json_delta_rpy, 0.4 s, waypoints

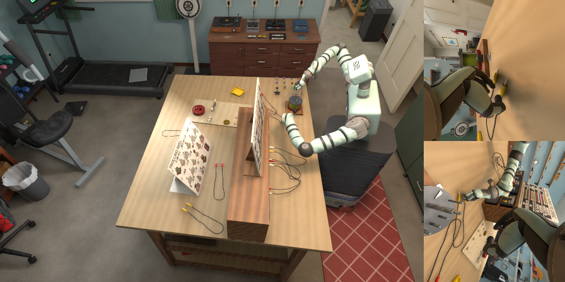R 498 -161 216, 71 -2 -70, 2 100 0, 10, tips 15 23 91, 14 55 92, 6 36 62. L 531 2 17, 51 -28 -82, 47 88 0, 10, tips 15 -23 90, 15 -56 91, 5 -36 62. Base. Camera 536 1454 1413, 25 -61 -76, -95 -31 -6

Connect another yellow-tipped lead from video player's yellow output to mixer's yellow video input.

{"right": {"position": {"x": -0.1, "y": 0.1, "z": 0.1}, "rotation": {"roll": 0.0, "pitch": -0.1, "yaw": 0.0}, "thumb": {"thumb_x": -0.6, "thumb_y": 0.4, "thumb_z": 0.7}, "index": {"index_x": -0.3, "index_y": -0.2, "index_z": 0.0}, "middle": {"middle_x": 0.0, "middle_y": 0.0, "middle_z": 0.1}}, "left": {"position": {"x": -0.4, "y": 0.1, "z": -16.2}, "rotation": {"roll": 0.1, "pitch": -0.1, "yaw": -0.2}, "thumb": {"thumb_x": -0.3, "thumb_y": 0.2, "thumb_z": 0.0}, "index": {"index_x": -0.9, "index_y": -0.2, "index_z": -0.2}, "middle": {"middle_x": 0.0, "middle_y": 0.0, "middle_z": -0.5}}, "base": {"forward": 0.1, "left": -0.2, "turn_left": 0.0}}
